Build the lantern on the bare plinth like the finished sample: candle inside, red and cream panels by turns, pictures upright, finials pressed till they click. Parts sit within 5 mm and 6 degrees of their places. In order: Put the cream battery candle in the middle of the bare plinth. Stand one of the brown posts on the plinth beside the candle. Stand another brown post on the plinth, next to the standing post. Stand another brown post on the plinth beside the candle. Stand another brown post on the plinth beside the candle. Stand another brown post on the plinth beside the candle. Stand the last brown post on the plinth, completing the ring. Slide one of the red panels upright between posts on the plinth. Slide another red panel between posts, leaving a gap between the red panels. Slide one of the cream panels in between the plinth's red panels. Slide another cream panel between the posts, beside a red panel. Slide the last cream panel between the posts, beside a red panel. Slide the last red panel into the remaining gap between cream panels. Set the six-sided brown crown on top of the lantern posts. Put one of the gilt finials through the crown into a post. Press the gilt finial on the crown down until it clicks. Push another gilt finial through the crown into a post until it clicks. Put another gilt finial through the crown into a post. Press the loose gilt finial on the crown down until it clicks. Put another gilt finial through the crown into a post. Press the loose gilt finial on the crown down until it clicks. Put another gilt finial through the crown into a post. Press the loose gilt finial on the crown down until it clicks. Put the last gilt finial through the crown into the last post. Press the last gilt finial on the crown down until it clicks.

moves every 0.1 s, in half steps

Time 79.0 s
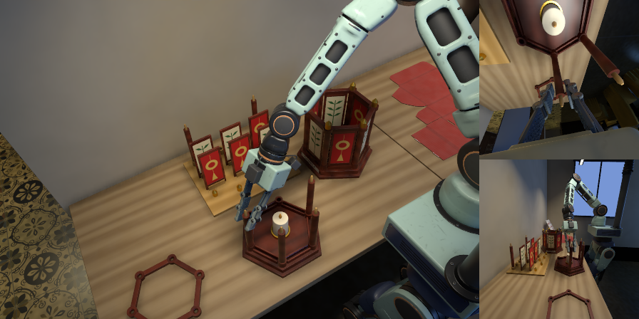C549 R486701374462586467566500425028e570575414

hold
R500498500
R500494500
R500490500
R500484500500500500513
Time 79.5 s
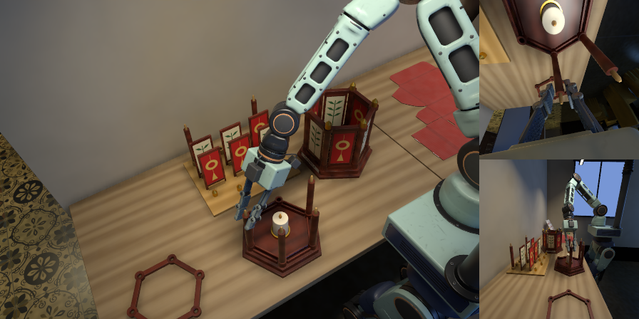C549 R486699374462586467566500425028e570575413

R502474500
R502458500
R500436500
R500424500
R500422500
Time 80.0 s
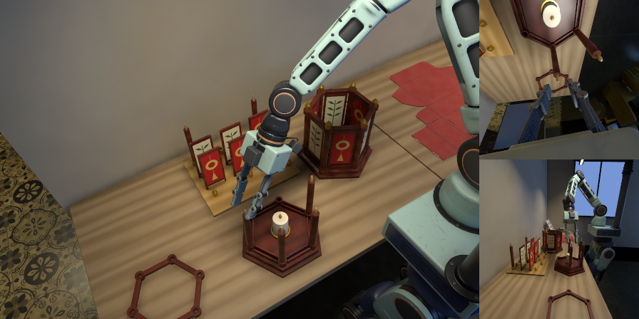C549 R486686374462586467566500424041e578567409

R498432500
R498452500
R498470498
R500488500
hold
